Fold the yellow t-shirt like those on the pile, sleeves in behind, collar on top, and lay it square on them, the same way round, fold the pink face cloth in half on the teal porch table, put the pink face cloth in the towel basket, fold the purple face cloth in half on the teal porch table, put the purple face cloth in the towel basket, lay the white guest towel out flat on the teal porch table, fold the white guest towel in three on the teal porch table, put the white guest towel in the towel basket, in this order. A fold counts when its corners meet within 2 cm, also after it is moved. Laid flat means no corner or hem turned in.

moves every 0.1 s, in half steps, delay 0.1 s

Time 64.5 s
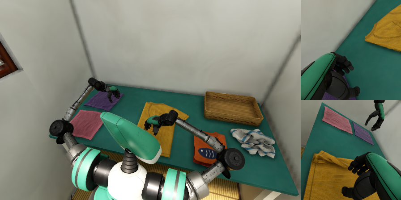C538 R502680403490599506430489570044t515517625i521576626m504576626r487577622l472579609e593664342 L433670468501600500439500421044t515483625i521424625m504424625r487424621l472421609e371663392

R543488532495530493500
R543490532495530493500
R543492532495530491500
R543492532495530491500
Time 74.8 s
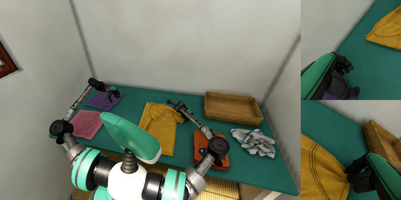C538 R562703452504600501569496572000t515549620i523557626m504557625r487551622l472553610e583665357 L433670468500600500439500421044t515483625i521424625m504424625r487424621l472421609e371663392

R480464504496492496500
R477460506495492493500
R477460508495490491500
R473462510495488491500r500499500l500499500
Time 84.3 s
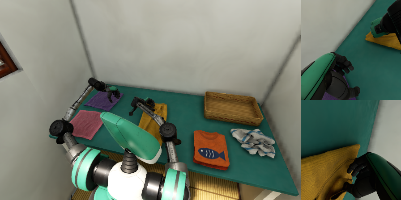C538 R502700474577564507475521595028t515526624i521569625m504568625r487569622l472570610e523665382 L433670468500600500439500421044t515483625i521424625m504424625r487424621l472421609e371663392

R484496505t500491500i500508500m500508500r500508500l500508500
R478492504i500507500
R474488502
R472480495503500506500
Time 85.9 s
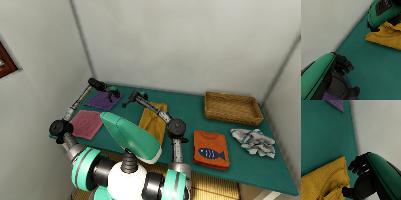C538 R488681466549586515471499596044t515517624i521576625m504576625r487577622l472578610e534654379 L433670468501600500439500421044t515483625i521424625m504424625r487424621l472421609e371663392

R510502497t500505500i500495500m500495500r500495500l500497500
R516504497498496504500
R520504496495494506500t501510498i500495499m500497499l500496500e529494495
R527504494495494506500t500501500i500499500m500499500l500499500
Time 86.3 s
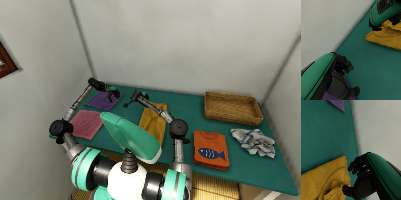C538 R491682465546587515468501595034t515523624i521571625m504572625r487572622l472575610e539654379 L433670468501600500439500421044t515483625i521424625m504424625r487424621l472421609e371663392

R531504493495494506500t501507499i500496500m500497500l500499500
R531504493495494508500t501514497i500492499m500495499
R531506493493494507500t500497500i500501500m500501500
R531508493493492507500m500502500
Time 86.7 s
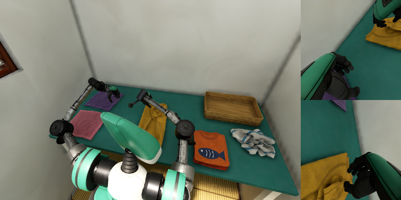C538 R499683464541590513463503593025t516529623i521568625m504570625r487572622l472574610e547656377 L433670468501600500439500421044t515483625i521424625m504424625r487424621l472421609e371663392

R531506493493492507500t499490502
R531506493493492507500
R531506493495492508500
R531508493493492509500
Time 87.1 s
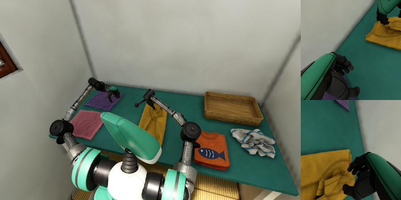C538 R505685463535593512457504590034t515523624i521571625m504571625r487572622l472574610e554659376 L433670468501600500439500421044t515483625i521424625m504424625r487424621l472421609e371663392

R531508493493492509500
R531508495493490509500
R531508495493490509500
R531508495491490511500
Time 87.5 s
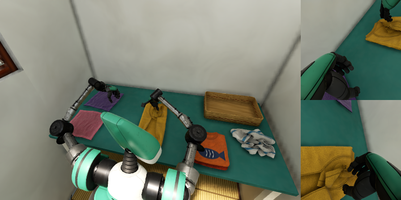C538 R511687461527596509450506587034t515523624i521571625m504571625r487572622l472574610e561662374 L433670468501600500439500421044t515483625i521424625m504424625r487424621l472421609e371663392

R531508495491490511500e523510488
R531512495491488513500
R531512495491486513500
R526516496491488511500
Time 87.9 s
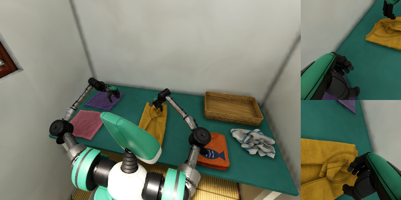C538 R517689460519598505443507582034t515523624i521571625m504571625r487572622l472574610e565665372 L433670468501600500439500421044t515483625i521424625m504424625r487424621l472421609e371663392

R524518500493494507500
R520520500
R520524500500498500500
R520524500
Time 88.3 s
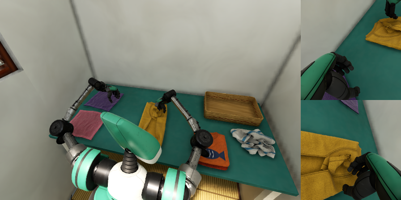C538 R522694461516599503440507580034t515523624i521571625m504571625r487572622l472574610e568669370 L433670468501600500439500421044t515483625i521424625m504424625r487424621l472421609e371663392

R516526501
R508528503
R500528504
R491524507
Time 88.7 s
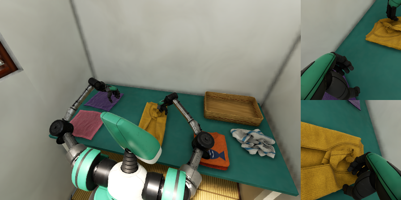C538 R524700461516599503440507580034t515523624i521571625m504571625r487572622l472574610e569672370 L433670468500600500439500421044t515483625i521424625m504424625r487424621l472421609e371663392

R481516510
R475508512
R471504511
R471500511e479492512
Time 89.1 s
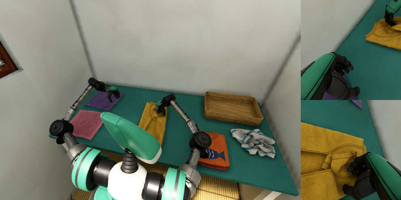C538 R519703464516599502440508580034t515523624i521571625m504571625r487572622l472574610e565673372 L433670468500600500439500421044t515483625i521424625m504424625r487424621l472421609e371663392

R471500511e477490512
R473498512
R471500511
R471500513
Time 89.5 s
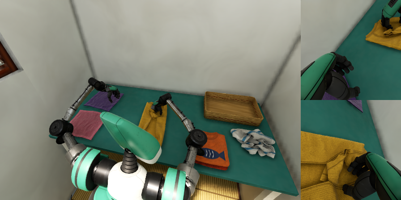C538 R512703467516599502440508579034t515523624i521571625m504571625r487572622l472574610e560671375 L433670468500600500439500421044t515483625i521424625m504424625r487424621l472421609e371663392

R471500513e475490512
R471498511e475488512
R471498511e473492512
R471498511
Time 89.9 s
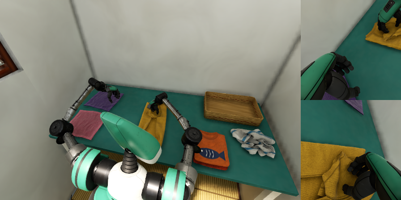C538 R506703469516599502440508580034t515523624i521571625m504571625r487572622l472574610e554670378 L433670468500600500439500421044t515483625i521424625m504424625r487424621l472421609e371663392

R471498511
R471496511
R473492510
R480484504
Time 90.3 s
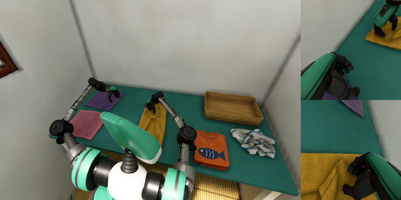C538 R500702471516599502440508579034t515523624i521571625m504571625r487572622l472574610e547669380 L433670468500600500439500421044t515483625i521424625m504424625r487424621l472421609e371663392

R486476501
R490472499
R494476497
R496482498
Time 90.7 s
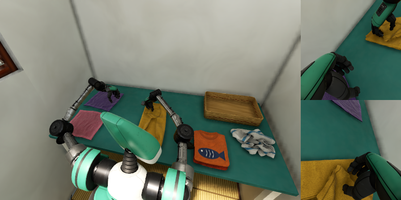C538 R498697471516599503440507580034t515523624i521571625m504571625r487572622l472574610e545666380 L433670468500600500439500421044t515483625i521424625m504424625r487424621l472421609e371663392

R498488498
R500492498
hold
hold
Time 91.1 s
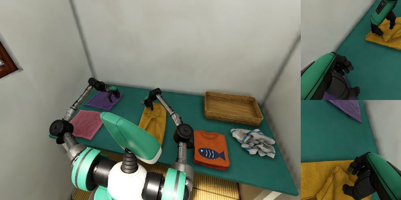C538 R498696471516599503440508579034t515523624i521571625m504571625r487572622l472574610e545666380 L433670468500600500439500421044t515483625i521424625m504424625r487424621l472421609e371663392

hold
B496501500
B485505500
B470510500
B457514500
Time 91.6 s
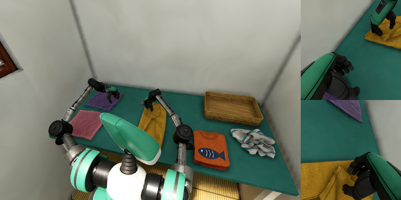C538 R493697465515599502440508580034t515523624i521571625m504571625r487572622l472574610e541666375 L428671461500600499439500421044t515483625i521424625m504424625r487423621l472421609e367663387

B451516500
B451516499
B457514499
B469510500
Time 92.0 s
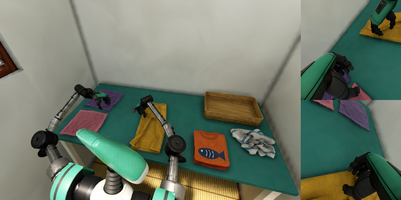C538 R481695448516599503440507580034t515523624i521571625m504571625r487572622l472574610e528666357 L417670444501600500439501421044t515483625i521424625m504424625r487424621l472421609e355663369

B485505500
hold
hold
hold
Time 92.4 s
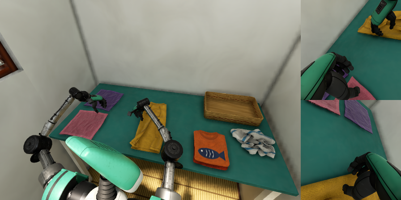C538 R480696445516599502440508580034t515523624i521571625m504571625r487572622l472574610e526666354 L415670442500600500439500421044t515483625i521424625m504424625r487423621l472421609e353663366

hold
hold
hold
hold
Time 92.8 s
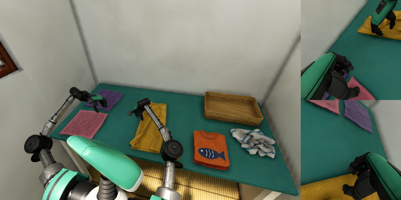C538 R479695445516599503440507580034t515523624i521571625m504571625r487572622l472574610e526666354 L415670441501600500439500421044t515483625i521424625m504424625r487424621l472421609e353663366

hold
hold
R505490492500504502500t500499500i500501500m500502500r500501500l501501500 L505500494t500498500i500501500m500501500r500501500
R514484483500506504500t500497500i500503500m500503500r500503500l501503500 L511504493500498500500i500502500m500502500r500502500l500502500
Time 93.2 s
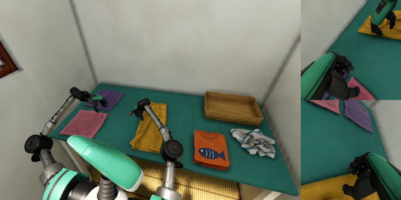C538 R480695444515599502441507580034t515522624i521571625m504571625r487572622l472574610e527665353 L415670441501600500439500421044t515483625i521424625m504424625r487424621l472421609e353663366

R522476476500510504500 L517506488500496500500
R527468468499514506500 L524508484500496500500
R534460459501518508500m500501500 L530510479500496500500
R539458451501522510500 L537512473500494500500
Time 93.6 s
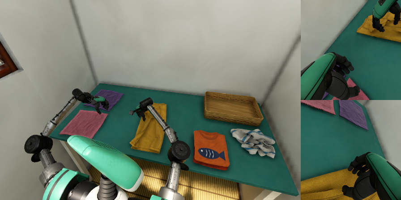C538 R485689438511599502449504586039t515520624i521574625m504574625r487575622l473577610e538664350 L420672438501600500441500419040t515481625i521425625m504426625r487425621l472423609e352663366

R543462446499524510500 L539512469500494500500
R543468442499522510500 L541512468500494500500
R544476440499522512500e564494456 L543512466500494500500
R546484438497524510500 L544512462500494500500
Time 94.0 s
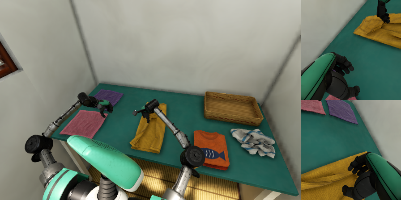C538 R496681424502600501466500594040t515520624i521574625m504574625r487575622l473577610e552663341 L430675431500600500446500416040t515481625i521425625m504426625r487425621l472423609e353663367

R544492436497524506500 L544512460500494500500
R542498436500524502500 L546512460500494500500
R542500434498524500500 L546510460500494500500
R542498434498524500500 L544510456500494500500e513490511
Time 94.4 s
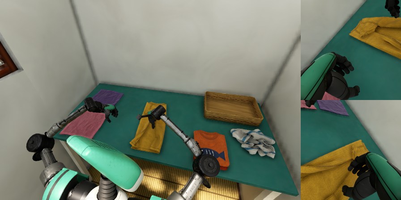C538 R504681412500600501481499598040t515520624i521574625m504574625r487575622l473577610e564664331 L439678423500600501449501414040t515481625i521425625m504426625r487425621l472423609e355663368

R540498433498522500500 L544510454500494500500e513488511
R538500433498522500500 L544508454500496500500e517488510
R534500441498518500500 L540508459498496500500e519490512
R529500450498516500500e524498460 L533508465498496500500e515488511
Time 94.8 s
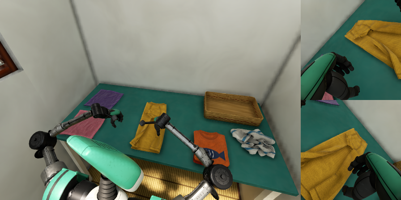C538 R512681398500600501497499600040t515520624i521574625m504574625r487575622l473577610e572664320 L448680414500600500453500412040t515481625i521425625m504426625r487425621l472423609e358660371

R521500464498512500500e515496471 L524506474e513490509
R514498473500508498500e510494477 L516502481500498500500
R507500485e505498488 L509500489
hold
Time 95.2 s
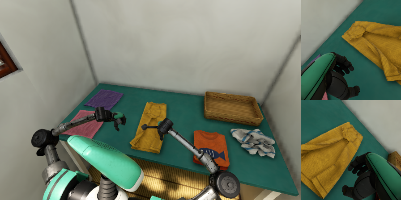C538 R516681392500600501504499600040t515520624i521574625m504574625r487575622l473577610e575664314 L452681410500600500454500411040t515481625i521425625m504426625r487425621l472423609e360659372

hold
hold
R502498498 L500500498500504500500t500497500i500503500m500503500r500503500l500502500
R506498497500498500500 L500502496500510502500t501495499i500502500m500501500l500503500
